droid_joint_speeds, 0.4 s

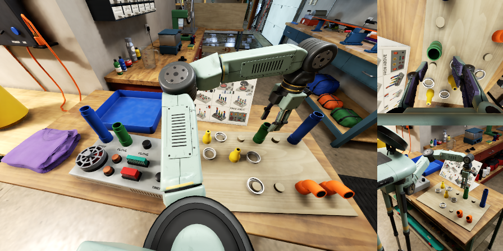R joints -21 111 79 96 67 98 -7, 648 -255 160, 0 0 -100, -95 -31 0, 56. Torso joints 606. Base. Camera 237 11 517, 69 11 -72, 16 -99 0

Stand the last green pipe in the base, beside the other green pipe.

[0.00, 0.00, 0.00, -0.01, 0.00, 0.00, 0.00, 0.53, 0.000, 0.057, -0.043, 0.000]
